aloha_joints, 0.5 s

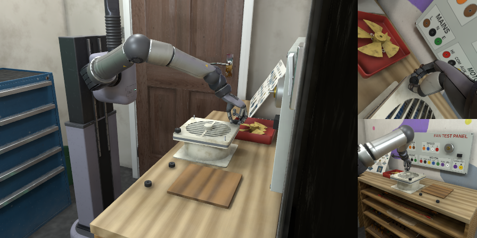R joints 120 22 51 89 -96 -45 66, 596 -21 107, -1 0 -100, 99 12 -1, 14, tips 11 26 104, 21 52 105, 5 54 105, -9 34 50. Torso joints 696. Base. Camera 777 -1035 463, -36 87 -33, 92 38 0
[2.093, 0.386, 0.892, 1.561, -1.670, -0.781, 1.145, 0.18, 0.011, 0.026, 0.104, 0.021, 0.052, 0.105, 0.005, 0.054, 0.105, -0.009, 0.034, 0.050, 0.696, 0.000, 0.000, 0.000]

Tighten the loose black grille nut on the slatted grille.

[2.012, -0.004, 0.857, 1.136, -1.438, -1.440, 2.016, 0.01, 0.014, 0.033, 0.102, 0.019, 0.046, 0.103, 0.005, 0.049, 0.103, -0.009, 0.035, 0.047, 0.697, 0.000, 0.000, 0.000]
